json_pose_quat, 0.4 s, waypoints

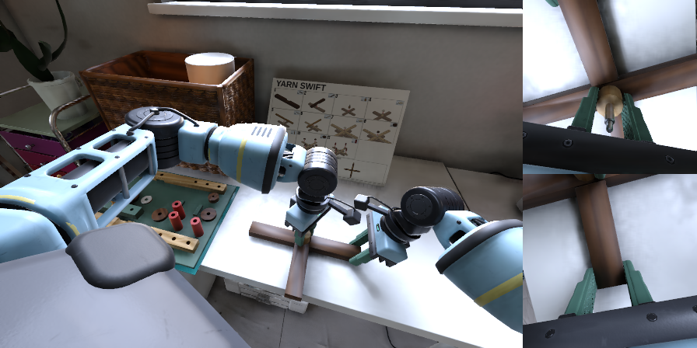R 557 51 18, -14 33 -93, 92 40 0, 35. L 506 166 37, 0 -1 -100, -99 12 0, 30. Base. Head 39 41. Camera 201 53 511, 58 48 -66, 64 -77 0
{"right": {"position": [0.557, 0.051, 0.018], "rotation": [0.152, -0.541, -0.821, -0.099], "gripper": 0.035}, "left": {"position": [0.506, 0.166, 0.037], "rotation": [0.004, 0.664, -0.748, 0.003], "gripper": 0.030}, "base": [0.000, 0.000, 0.000], "head": [0.688, 0.722]}

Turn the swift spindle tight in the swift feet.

{"right": {"position": [0.557, 0.051, 0.017], "rotation": [0.153, -0.539, -0.823, -0.098], "gripper": 0.000}, "left": {"rotation": [0.005, 0.466, -0.885, 0.002], "gripper": 0.000}}
